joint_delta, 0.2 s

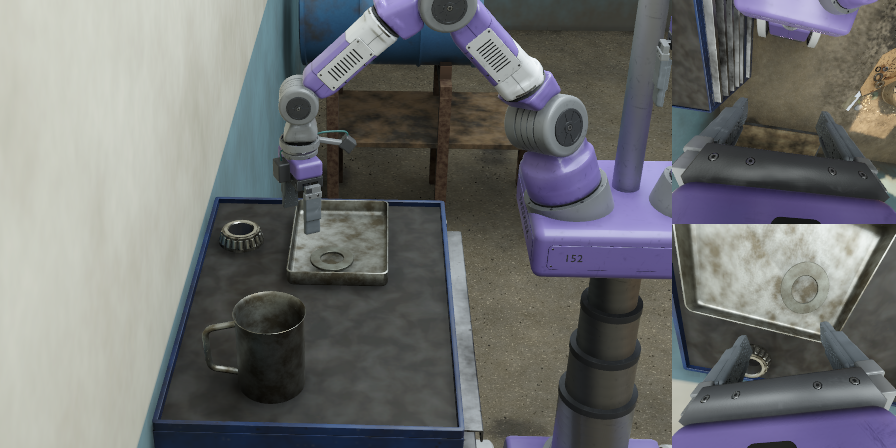R joints 50 15 -34 101 8 46 -22, 108 -610 90, 0 0 -100, 90 44 0, 94. L joints -49 12 -1 84 -13 99 48, 297 -4 414, 0 0 -100, 0 100 0, 94. Torso joints 322. Camera 1787 -471 1070, -86 -4 -51, -4 100 0

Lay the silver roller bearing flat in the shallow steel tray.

R555561493379556574517500
